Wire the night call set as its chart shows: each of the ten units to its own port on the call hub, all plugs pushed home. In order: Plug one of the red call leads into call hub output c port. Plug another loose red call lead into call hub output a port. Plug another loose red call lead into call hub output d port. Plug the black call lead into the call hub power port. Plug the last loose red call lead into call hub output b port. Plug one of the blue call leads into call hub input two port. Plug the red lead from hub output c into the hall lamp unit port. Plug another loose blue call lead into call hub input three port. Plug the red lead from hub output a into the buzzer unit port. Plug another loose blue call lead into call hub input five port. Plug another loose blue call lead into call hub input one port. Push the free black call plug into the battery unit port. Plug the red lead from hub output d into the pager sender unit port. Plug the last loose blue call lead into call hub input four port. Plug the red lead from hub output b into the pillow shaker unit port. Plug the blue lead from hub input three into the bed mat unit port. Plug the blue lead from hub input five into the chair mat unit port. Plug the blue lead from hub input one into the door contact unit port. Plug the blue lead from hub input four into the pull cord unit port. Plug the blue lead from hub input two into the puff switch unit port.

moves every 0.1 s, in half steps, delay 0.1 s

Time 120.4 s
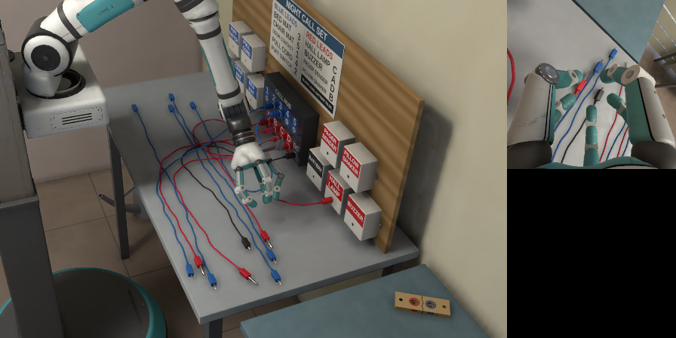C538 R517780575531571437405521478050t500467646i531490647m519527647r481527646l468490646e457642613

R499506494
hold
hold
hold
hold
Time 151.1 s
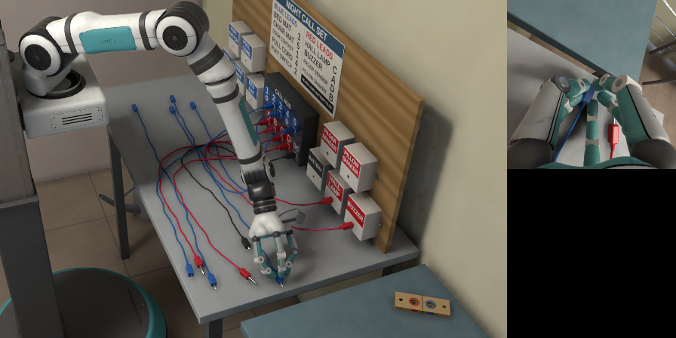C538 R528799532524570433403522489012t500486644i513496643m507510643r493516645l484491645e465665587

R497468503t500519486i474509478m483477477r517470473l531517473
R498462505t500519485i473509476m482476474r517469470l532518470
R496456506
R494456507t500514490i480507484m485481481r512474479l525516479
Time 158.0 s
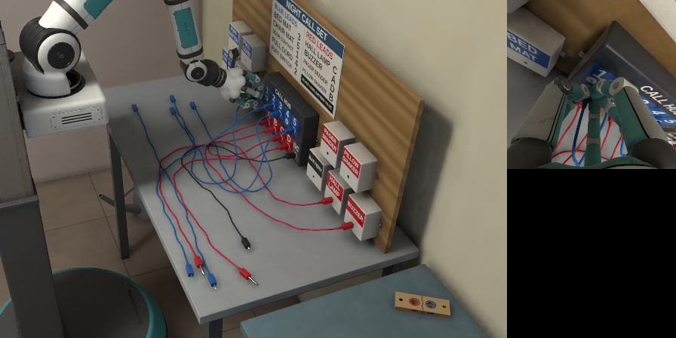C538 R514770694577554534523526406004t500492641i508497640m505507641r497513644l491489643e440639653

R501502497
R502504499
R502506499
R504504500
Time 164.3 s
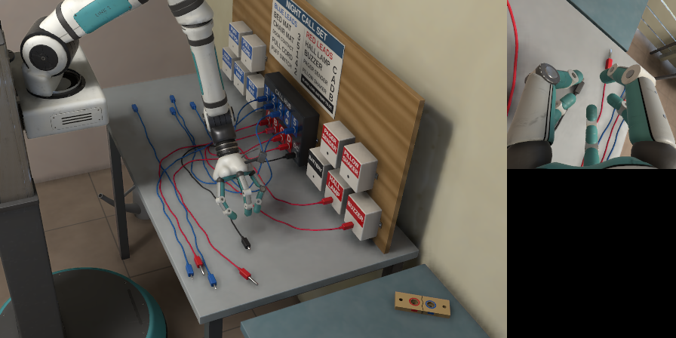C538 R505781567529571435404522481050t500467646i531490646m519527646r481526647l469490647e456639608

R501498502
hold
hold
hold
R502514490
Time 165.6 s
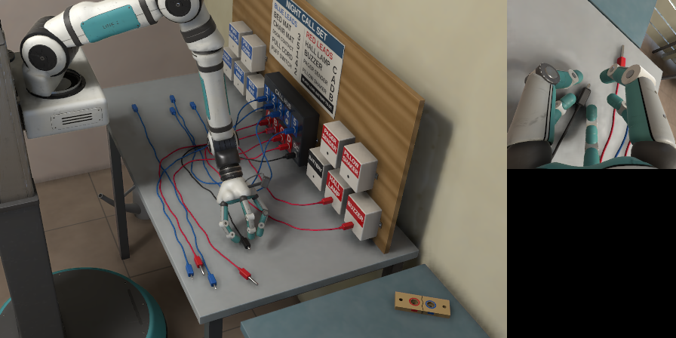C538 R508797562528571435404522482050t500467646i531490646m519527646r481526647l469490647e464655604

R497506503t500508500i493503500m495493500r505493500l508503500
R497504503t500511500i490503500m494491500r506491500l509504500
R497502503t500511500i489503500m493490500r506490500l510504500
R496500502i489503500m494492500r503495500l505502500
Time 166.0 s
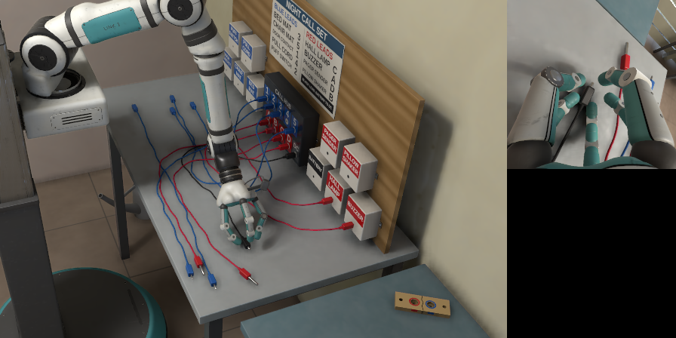C538 R507799563529571435404522481033t500476647i524492647m514520647r486520647l477492647e465656605

R497500499500502500500t500505500i495502500m497495500r499500500l499500500
Rt500502500m499498500r499499499l500502499
R498496501t500505497i493502495m495493495r506489494l511505495
R498490501t500514492i481506487m488483487r514478486l524509487
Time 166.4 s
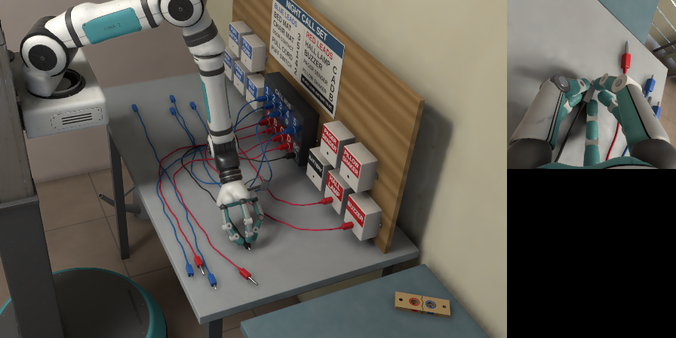C538 R507799563528571435404522482022t500482647i517495647m510514647r488519647l479492647e465656605

R498482501t500516489i477507484m485480483r516475482l527510483
R496472502t500519487i475508480m484479479r516471476l530515476
R496462502t500520485i473509476m482476474r517469470l532518470
R495456504
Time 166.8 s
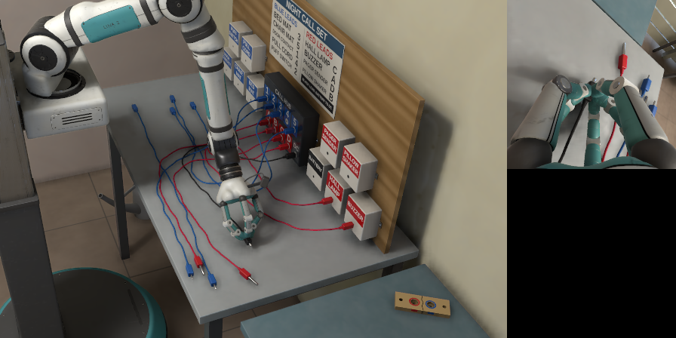C538 R507795563528571435404522482006t500490642i508497641m505507642r496513644l488490644e463651605

R496456506r516470471
R498472505
hold
R497498499
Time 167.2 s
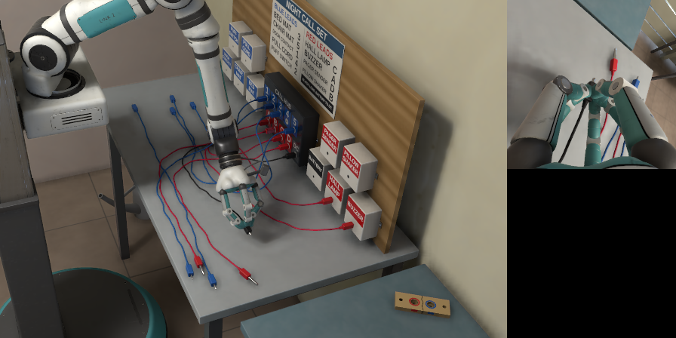C538 R507788564528571435404522482005t500491642i507498640m505507642r497513643l488490644e460646606

hold
R498496501500498500500
R498482510499492498500
R498468520499486498500
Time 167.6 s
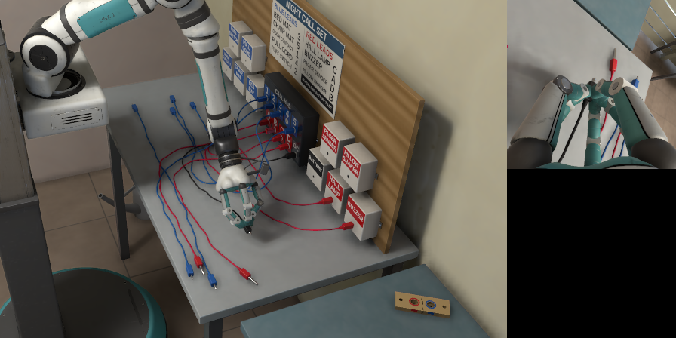C538 R507786565530570436405522480005t500491642i507498640m505507642r497513643l488490644e459644606

R505464531499476498500l530519471
R510472539498468496500
R514482542498464496500
R519488544498462496500
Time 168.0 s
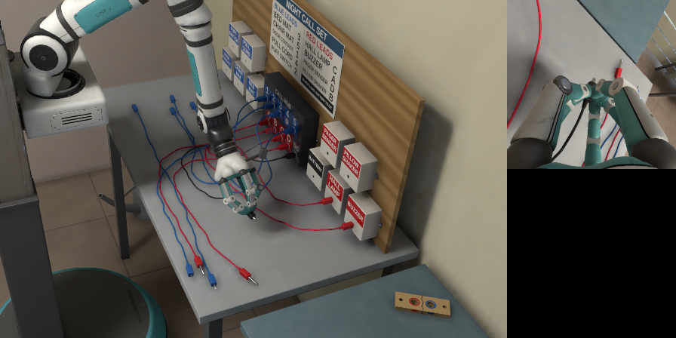C538 R509780573544569443412523460005t500491642i507498640m506507642r497513643l488490644e455639609

R522494545500462496500
R522498547500464496500r515469471
R522500545498464496500
R523500544498462496500
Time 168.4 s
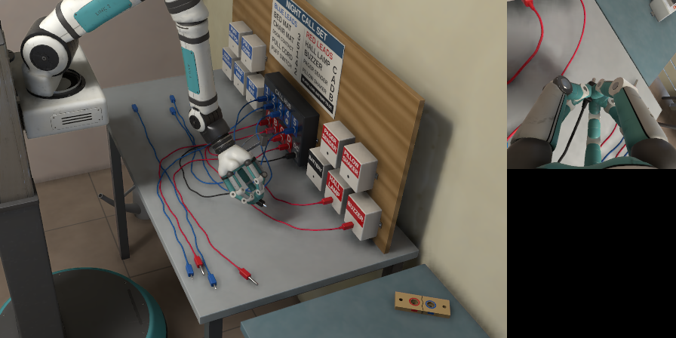C538 R515780584560567456426525437005t500491642i507498640m505507642r497513643l488490644e455638610

R523500544500462496500
R523502542500462496500
R523502542501462497500
R523502542499462498500
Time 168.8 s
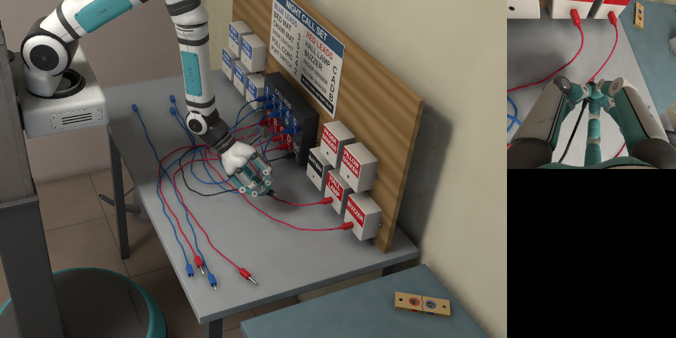C538 R521781594571565475448526419005t500491642i507498640m505507642r497513643l488490644e456640609

R525502544498464496500
R527504543500464496500
R529506542500462496500
R529510537500462496500
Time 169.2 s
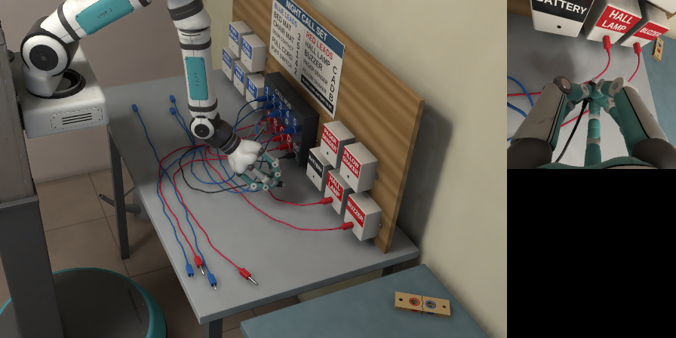C538 R527782604577563495472526408005t500491642i507498640m505507642r497513643l488490644e458642608

R532514534500462496500
R532518534498462496500
R534520529498462496500
R536520524500464496500
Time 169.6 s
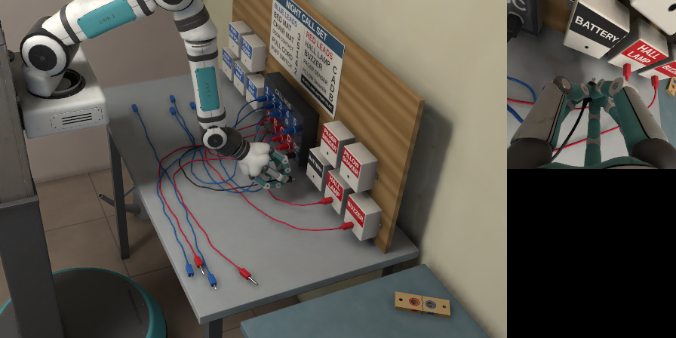C538 R535786612577561516500525403005t500491642i507498640m505507642r497513643l488490644e461648604

R537518521501468497500
R536516517499474498500r514469471
R535512515499484498500
R530506515
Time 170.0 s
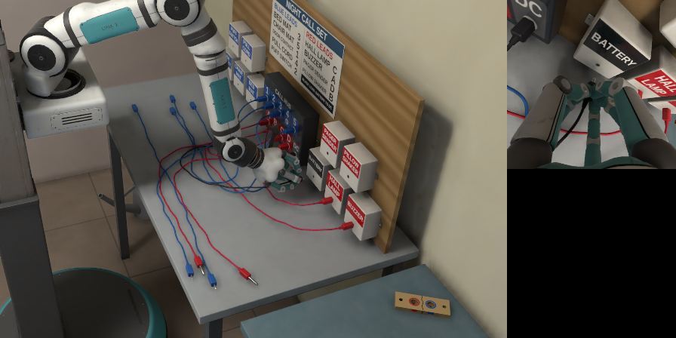C538 R543790616574560530518525405005t500491642i507498640m505507642r497513643l488490644e464655601

R517500510
hold
hold
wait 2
R503498501503498497500
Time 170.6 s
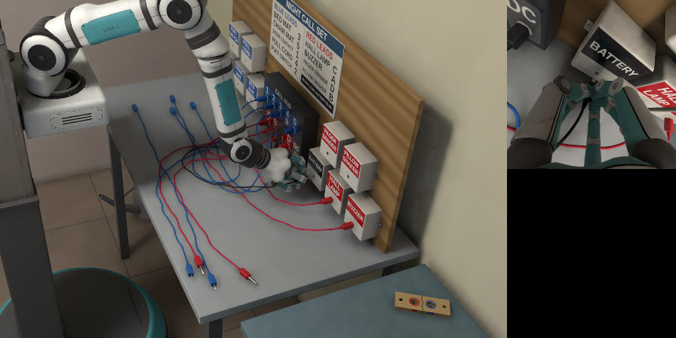C538 R545790618574560530518525405005t500491642i507498640m505507642r497513643l488490644e465656602

R504496505504498494500l530520471
R503496503
R503496503
R505498502
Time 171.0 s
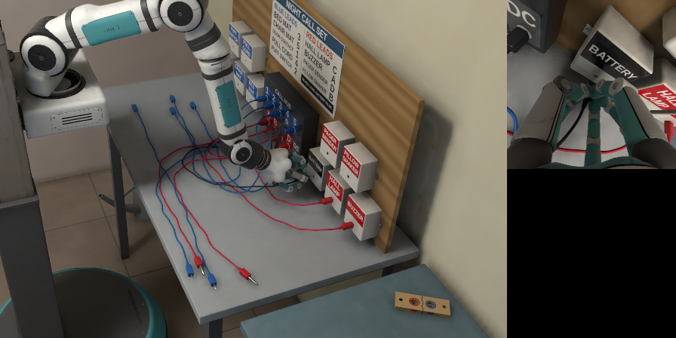C538 R546790618575558532520526406005t500491642i507498640m505507642r497513643l488490644e465657601

R505498502
R503498503
R503498503
R505498502
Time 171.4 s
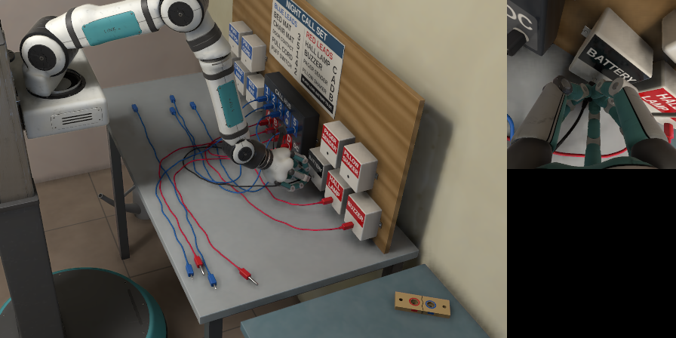C538 R547790619575558532520526406005t500491642i507498640m505507642r497513643l488490644e465658602

R505496502i476508478
R505496502
hold
hold
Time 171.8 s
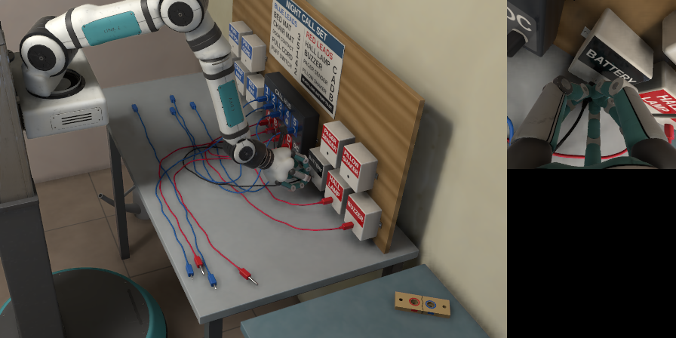C538 R548790619575558532520526405005t500491642i507498640m505507642r497513643l488490644e465658602

hold
R505498502
R508498503
R509496505
R509496505r514468471
R512496508
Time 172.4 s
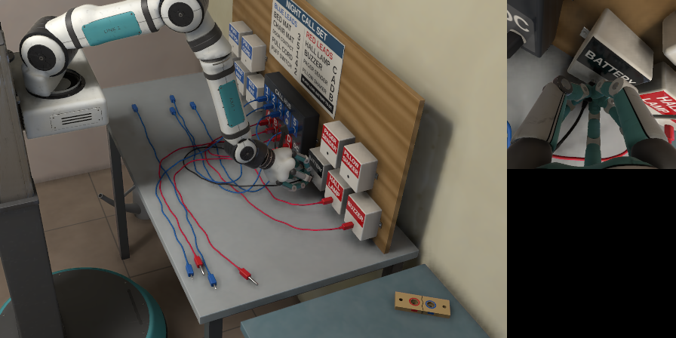C538 R548790619575558531519526405005t500491642i507498640m505508642r497513643l488490644e466658602

R517496508
R522496510t500518486
R520500511r516470471l529521472
R517498510l530518471
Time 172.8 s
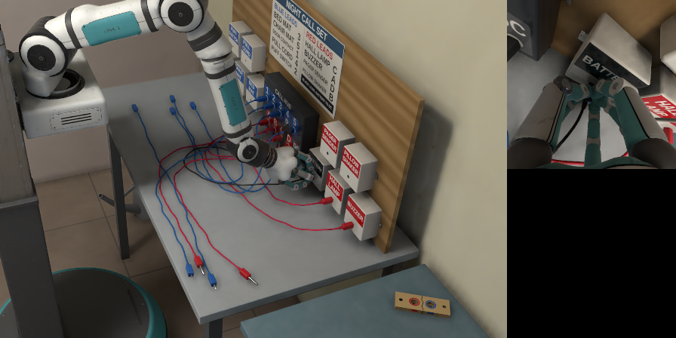C538 R550790620575558531519526405005t500491641i507498640m505508641r496513644l488490644e466658603

R517498508
R511498506
R506498504
R503498503
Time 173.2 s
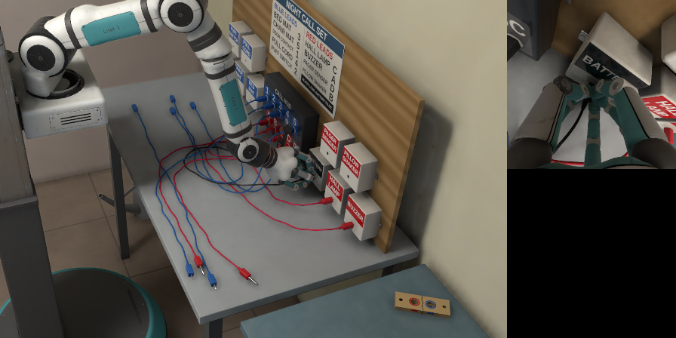C538 R550790620575558531519526405005t500491641i507498640m505508641r496513644l489490644e466658603

Rm483476475
hold
R506498504
Rt500514490i481506484m487481482r513476480l524514480
R506496504t500505497i493502495m495493495r505491494l509505494
R505494502t500499500i500500501m500500501r500500501l500500501
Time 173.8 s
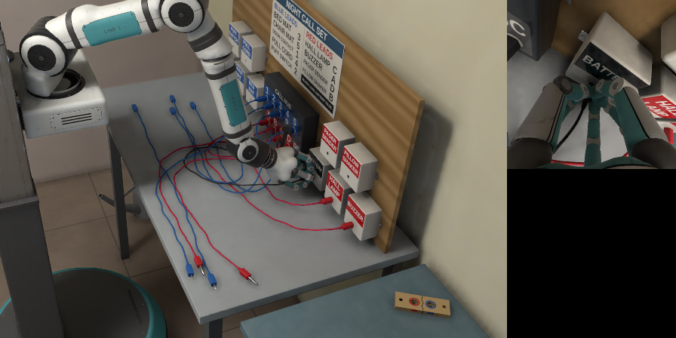C538 R550790620575558531519526405005t500491641i508498640m505507642r496513644l488490644e466658603

Ri500500499m500501500r500501500l499500500
R505492502500498496500t500499499i500500499m501501499r500500499
R500494500503500488500t500500499m500500499l500501499
R495494498509500481500t500494501i505498502m504505501r496501500l496501500
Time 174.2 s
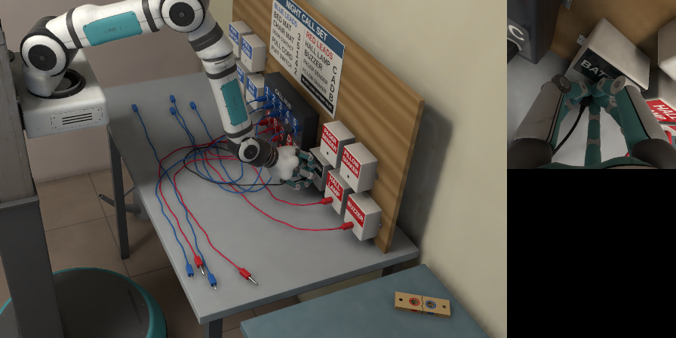C538 R551788620577554532521526406011t500488642i510497641m506510642r495516645l486489645e466659603

R494492496510500483500t500489503i511496504m507509503r493505501l490501501
R494488496505500487500t500484504i516495505m510513504r490508502l486499502
R492486497t500485503i517495503m510513503r489509501l483499501
R488482497500500500500t500489502i512496502r492507501l488500501
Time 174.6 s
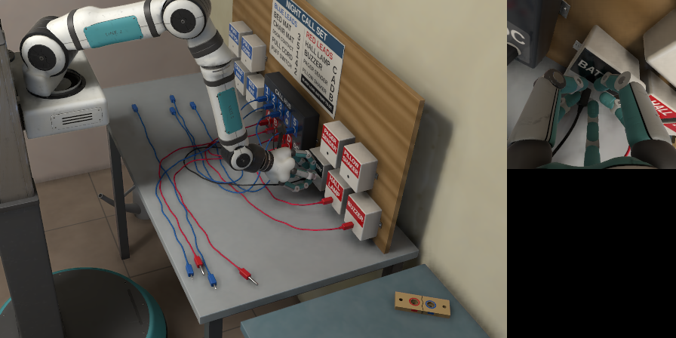C538 R550786620582546534524528407037t500473646i523493645m515521646r486523646l473488646e467661601

R484476494495500513500i509497502l495501501
R476472489488500527500l499501500
R463464485485500535500t500499500m501501500l501501500
R455458480486502532500i501500500m501501500
